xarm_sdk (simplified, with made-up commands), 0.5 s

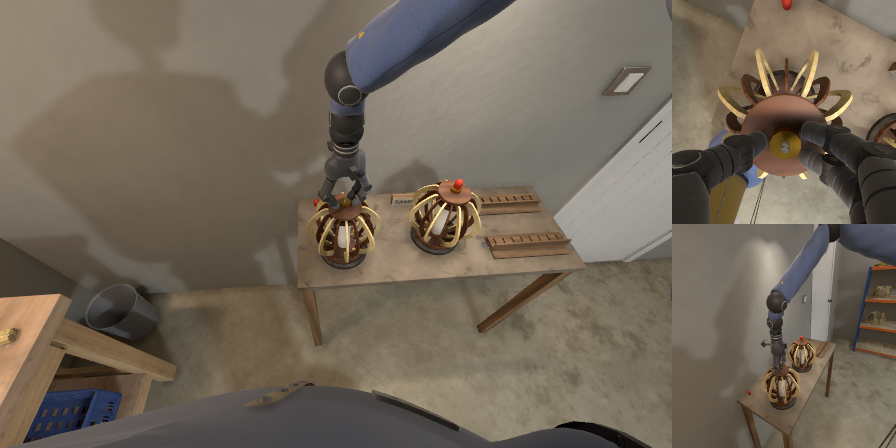R 670 57 262, 0 0 -100, 54 -84 0, 33, tips 0 -29 176, 15 27 178, -15 27 178. Base. Head 8 53. Camera 132 7 865, 60 8 -80, 14 -99 0
arm.set_servo_cartesian([669.7, 57.5, 261.9, 179.7, 0.0, 32.8])
arm.set_gripper_position(186)
arm.move_thumb(0.0, -28.7, 176.3)
arm.move_index(15.2, 26.8, 178.0)
arm.move_middle(-15.2, 27.3, 177.5)
base.move(0.0, 0.0, 0.0)
head.move(7.8, 52.8)

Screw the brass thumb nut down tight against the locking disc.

arm.set_servo_cartesian([668.6, 57.2, 262.2, 179.8, 0.1, 73.5])
arm.set_gripper_position(114)
arm.move_thumb(0.0, -24.4, 176.4)
arm.move_index(15.2, 18.1, 178.1)
arm.move_middle(-15.2, 20.3, 177.5)
